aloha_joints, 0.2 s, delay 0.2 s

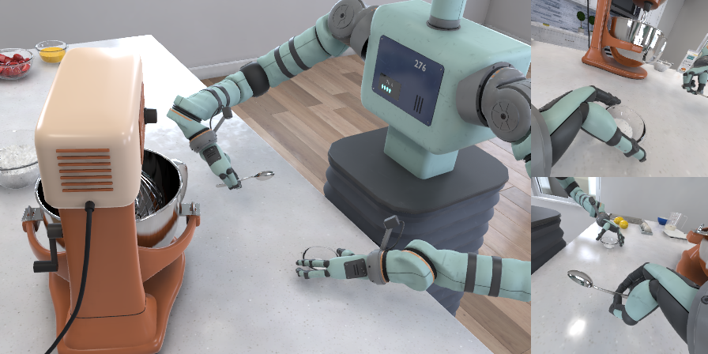R joints 32 41 -30 91 128 -102 6, 373 -148 49, -54 16 -82, 32 95 -2, 0, tips 14 32 90, 16 42 91, 5 38 53. L joints 0 55 -38 122 52 -19 68, 331 122 29, -3 -87 -50, -100 2 3, 81, tips 12 10 103, 18 -85 106, 3 -89 105. Torso joints 355. Camera 897 764 782, -45 -70 -56, -86 50 7
[0.001, 0.963, -0.664, 2.133, 0.912, -0.333, 1.191, 1.00, 0.012, 0.010, 0.103, 0.018, -0.085, 0.106, 0.003, -0.089, 0.105, 0.553, 0.714, -0.529, 1.596, 2.234, -1.778, 0.107, 0.00, 0.014, 0.032, 0.090, 0.016, 0.042, 0.091, 0.005, 0.038, 0.053, 0.355]

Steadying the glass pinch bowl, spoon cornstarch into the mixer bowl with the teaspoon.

[-0.024, 0.938, -0.627, 2.152, 0.901, -0.402, 1.245, 1.00, 0.012, 0.010, 0.103, 0.018, -0.088, 0.105, 0.003, -0.089, 0.105, 0.554, 0.714, -0.529, 1.595, 2.234, -1.779, 0.107, 0.01, 0.016, 0.040, 0.086, 0.018, 0.035, 0.087, 0.005, 0.038, 0.053, 0.355]
